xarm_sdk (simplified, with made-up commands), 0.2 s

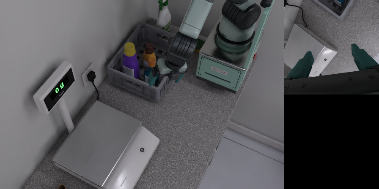R 139 388 318, 26 -1 -97, -69 -70 -18, 93. Camera -171 1100 1334, 28 -50 -82, -88 -48 -1
arm.set_servo_cartesian([139.4, 387.6, 317.7, -169.3, -10.7, -46.7])
arm.set_gripper_position(844)

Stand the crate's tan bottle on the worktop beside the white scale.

arm.set_servo_cartesian([152.2, 371.3, 312.7, -169.6, -11.1, -43.1])
arm.set_gripper_position(705)
